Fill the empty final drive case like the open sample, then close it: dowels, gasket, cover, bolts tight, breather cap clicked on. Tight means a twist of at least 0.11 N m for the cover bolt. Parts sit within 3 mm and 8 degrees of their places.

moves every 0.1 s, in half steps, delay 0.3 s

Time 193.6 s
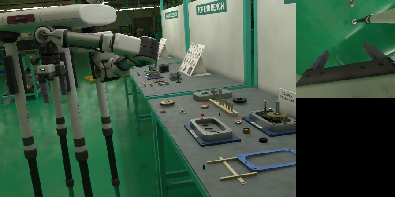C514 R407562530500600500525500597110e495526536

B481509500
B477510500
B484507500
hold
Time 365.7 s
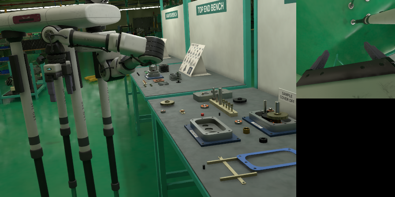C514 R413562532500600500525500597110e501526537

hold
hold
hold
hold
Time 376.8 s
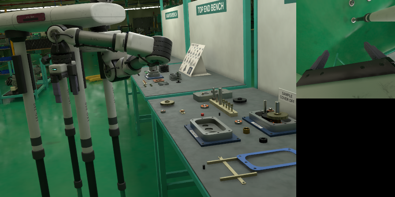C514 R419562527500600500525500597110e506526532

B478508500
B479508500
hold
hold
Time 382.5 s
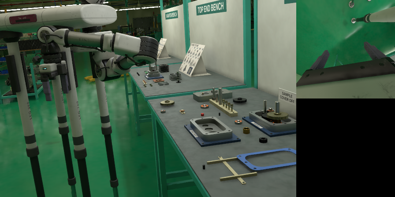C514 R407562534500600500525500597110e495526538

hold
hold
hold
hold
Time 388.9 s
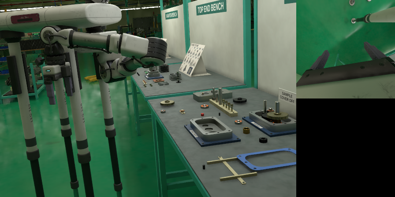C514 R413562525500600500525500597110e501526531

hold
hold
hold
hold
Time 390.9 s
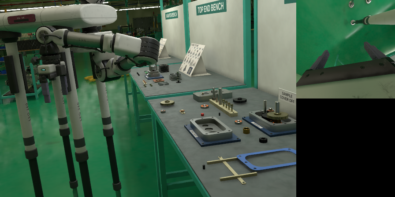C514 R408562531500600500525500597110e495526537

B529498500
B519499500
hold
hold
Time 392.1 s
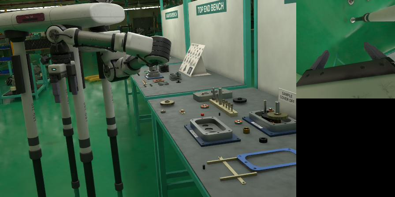C514 R418562528500600500525500597110e505526533

B471501500
B481501500
hold
hold
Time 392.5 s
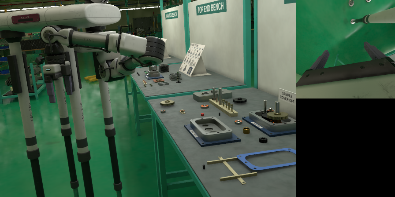C514 R409562531500600500525500597110e497526536

hold
hold
hold
hold
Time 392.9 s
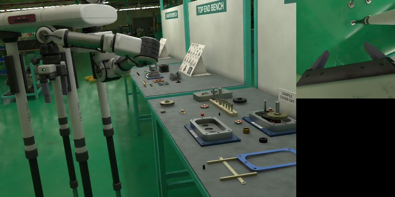C514 R408562531500600500525500597110e495526536

hold
hold
B501499500
B508496500
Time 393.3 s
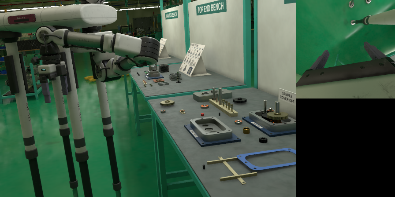C514 R408562531500600500525500597110e495526536

B517491500
B520489500
B513493500
hold
hold
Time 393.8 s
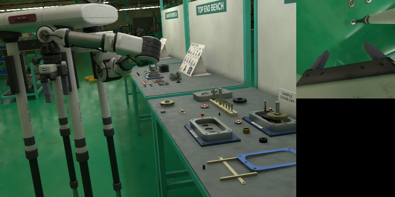C514 R412562527500600500525500597110e500526532

hold
hold
hold
hold
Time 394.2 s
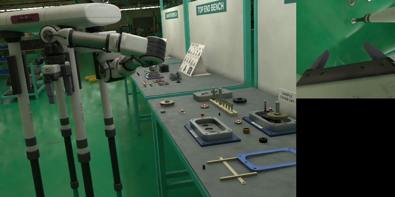C514 R413562526500600500525500597110e501526531

B499501500
B492506500
B484511500
B482513500
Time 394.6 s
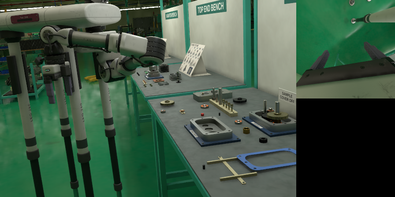C514 R413562526500600500525500597110e501526531

B489509500
hold
hold
hold
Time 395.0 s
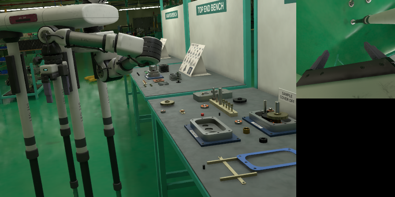C514 R409562531500600500525500597110e497526536

hold
hold
hold
hold
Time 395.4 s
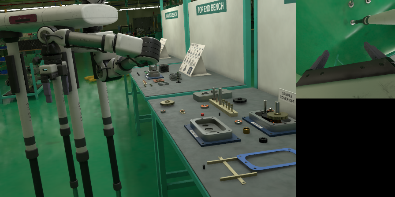C514 R409562532500600500525500597110e496526537

hold
B502499500
B510494500
B518488500
B520487500
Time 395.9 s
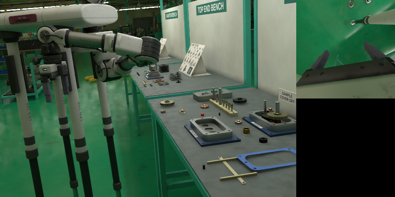C514 R409562532500600500525500597110e496526537

B513492500
hold
hold
hold
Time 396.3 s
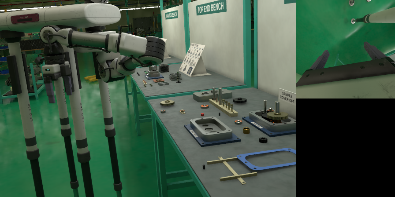C514 R414562526500600500525500597110e501526532

hold
hold
hold
hold
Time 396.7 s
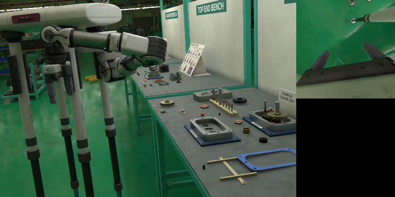C514 R414562526500600500525500597110e502526531

hold
B499502500
B496508500
B491515500
B489518500
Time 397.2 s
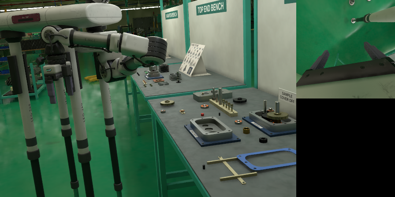C514 R414562526500600500525500597110e502526531

B492514500
hold
hold
hold
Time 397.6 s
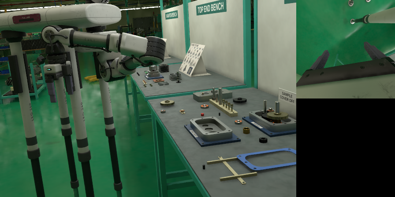C514 R413562532500600500525500597110e500526537

hold
hold
hold
hold
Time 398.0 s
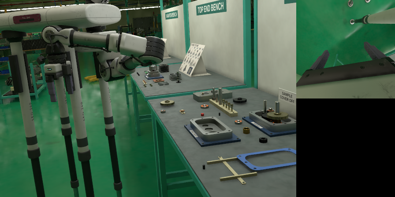C514 R413562533500600500525500597110e500526539

B506498500
B515494500
B521491500
B517493500
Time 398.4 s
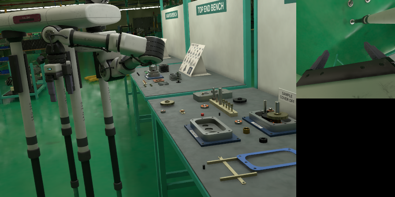C514 R413562533500600500525500597110e500526538

hold
hold
hold
hold
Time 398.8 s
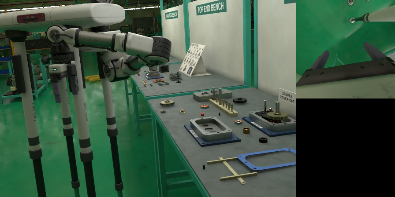C514 R419562528500600500525500597110e506526534

hold
hold
hold
hold
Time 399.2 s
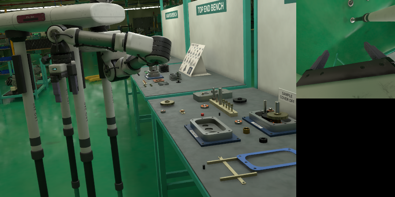C514 R419562528500600500525500597110e506526534

hold
B502495500
B506487500
B509481500
B508482500
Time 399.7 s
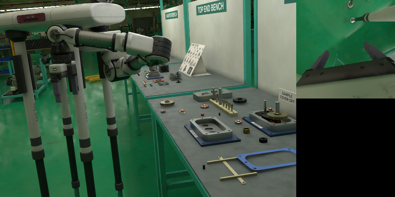C514 R419562529500600500525500597110e506526534

B504489500
hold
hold
hold
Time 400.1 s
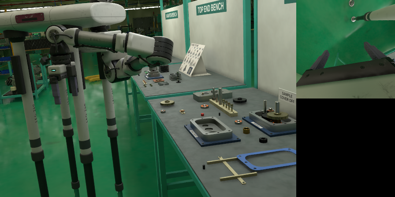C514 R420562521500600500525500597110e507526527

hold
hold
hold
B498501500
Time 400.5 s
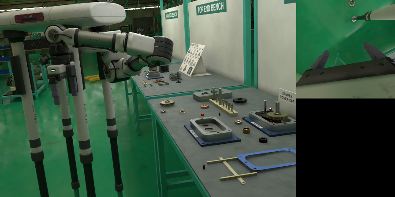C514 R420562521500600500525500597110e507526526

B490505500
B482510500
B481511500
B488507500
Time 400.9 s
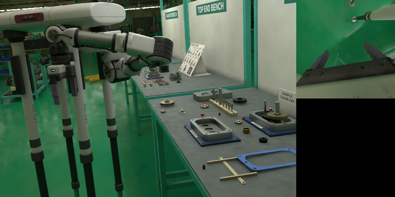C514 R419562521500600500525500597110e507526526

hold
hold
hold
hold
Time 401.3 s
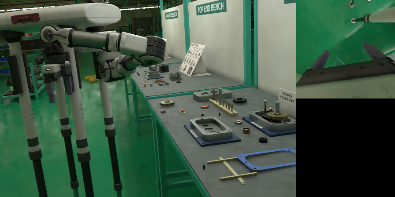C514 R414562527500600500525500597110e501526532

hold
hold
B499502500
B495509500
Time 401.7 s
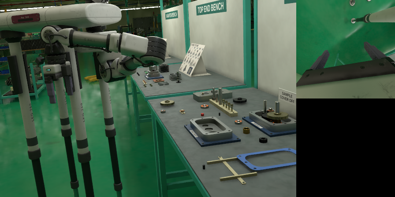C514 R414562526500600500525500597110e501526532

B491516500
B490518500
B493513500
hold
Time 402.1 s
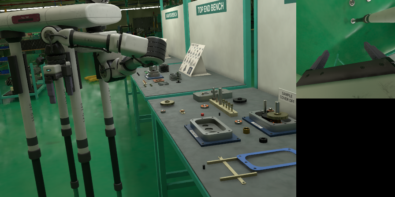C514 R414562528500600500525500597110e501526533

hold
hold
hold
hold
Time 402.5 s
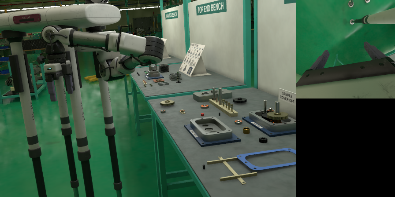C514 R412562534500600500525500597110e499526539

hold
hold
B507497500
B517492500
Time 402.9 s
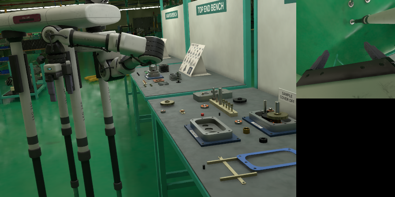C514 R412562533500600500525500597110e500526539

B524488500
B520490500
hold
hold
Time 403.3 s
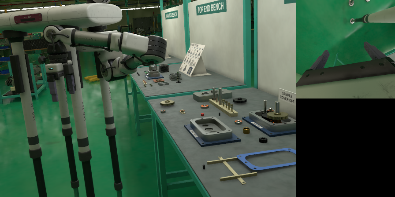C514 R416562530500600500525500597110e502526537

hold
hold
hold
hold
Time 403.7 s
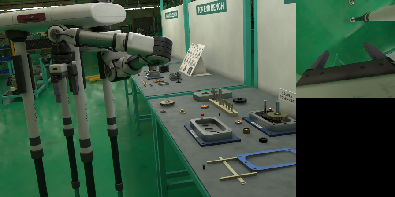C514 R419562528500600500525500597110e507526533

hold
B495502500
B485506500
B478509500
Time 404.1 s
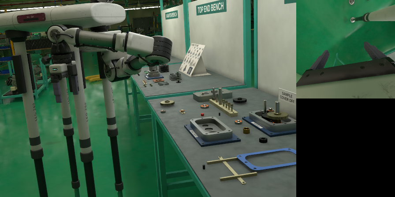C514 R419562528500600500525500597110e506526533

B480509500
hold
hold
hold
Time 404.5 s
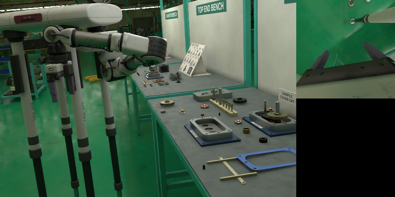C514 R413562532500600500525500597110e502526536

hold
hold
hold
hold
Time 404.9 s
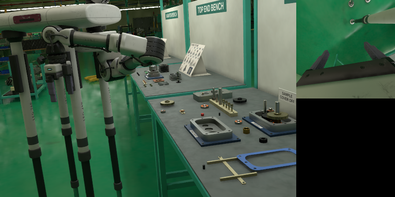C514 R413562533500600500525500597110e500526538

hold
hold
B502496500
B506489500
B510483500
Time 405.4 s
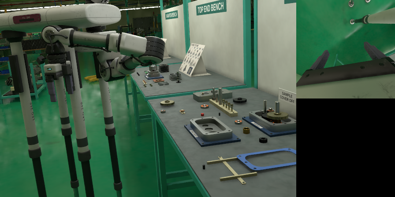C514 R413562533500600500525500597110e500526538

B510483500
B506490500
hold
hold
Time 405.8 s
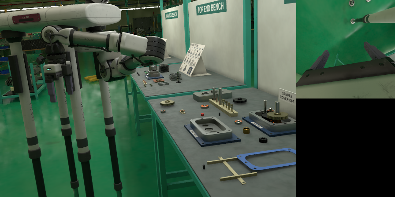C514 R414562527500600500525500597110e502526532

hold
hold
hold
hold
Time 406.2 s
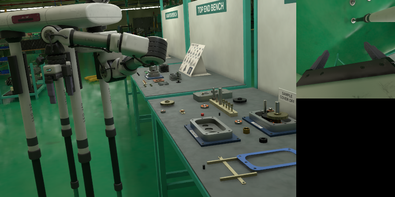C514 R415562526500600500525500597110e502526531

B498501500
B490505500
B480509500
B478510500
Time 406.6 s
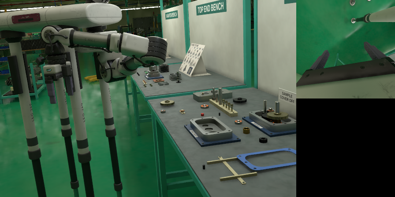C514 R415562526500600500525500597110e502526531

B486506500
hold
hold
hold
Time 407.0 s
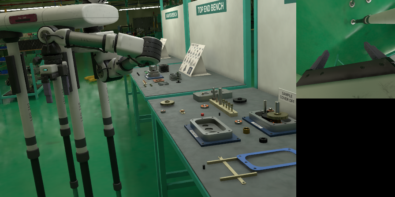C514 R409562530500600500525500597110e496526536

hold
hold
hold
B502499500
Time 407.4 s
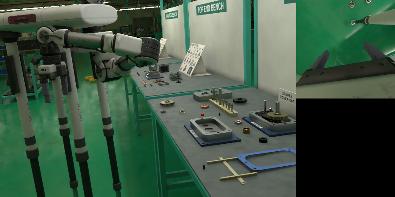C514 R408562531500600500525500597110e495526536

B510496500
B520492500
B522491500
B514494500
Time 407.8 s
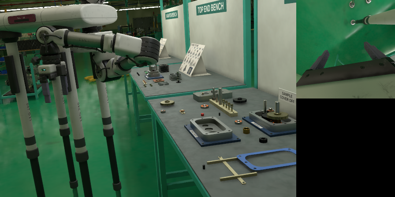C514 R408562530500600500525500597110e497526535

hold
hold
hold
hold
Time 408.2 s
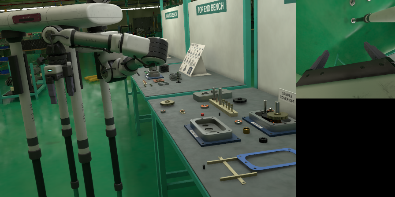C514 R416562525500600500525500597110e502526531

hold
hold
B498501500
B489504500
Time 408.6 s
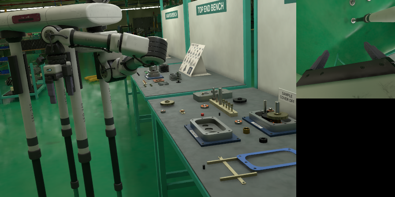C514 R415562526500600500525500597110e502526531

B479508500
B477509500
B485505500
hold
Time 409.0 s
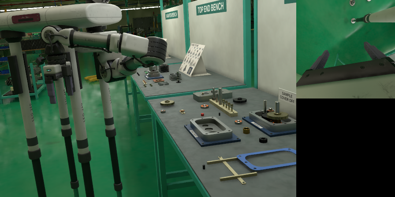C514 R413562527500600500525500597110e498526534

hold
hold
hold
hold
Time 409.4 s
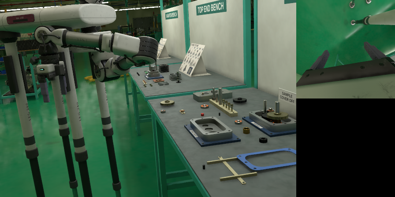C514 R407562531500600500525500597110e495526536

hold
B502499500
B510495500
B518491500
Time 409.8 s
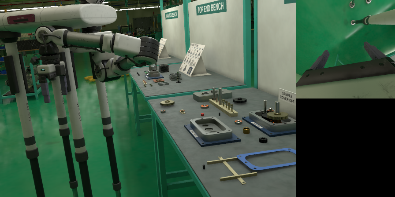C514 R408562531500600500525500597110e495526536

B520491500
B512495500
hold
hold
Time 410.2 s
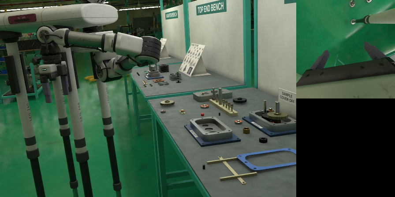C514 R412562527500600500525500597110e500526532

hold
hold
hold
hold
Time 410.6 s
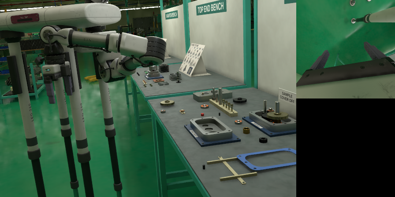C514 R413562526500600500525500597110e501526531

hold
hold
B497501500
B489506500
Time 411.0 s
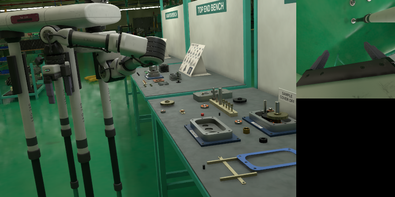C514 R413562526500600500525500597110e501526531

B481510500
B481510500
hold
hold
hold
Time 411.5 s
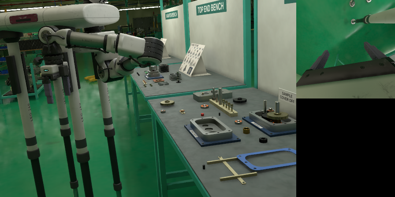C514 R409562530500600500525500597110e495526536

hold
hold
hold
hold
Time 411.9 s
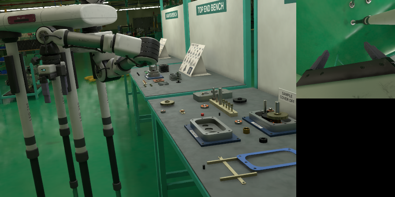C514 R408562531500600500525500597110e495526536

hold
hold
B504498500
B513494500
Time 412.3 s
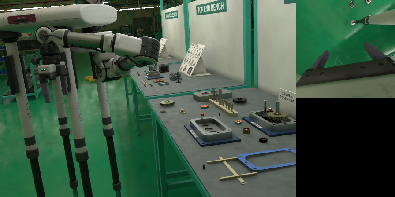C514 R408562531500600500525500597110e495526536

B521490500
B519491500
B509495500
hold
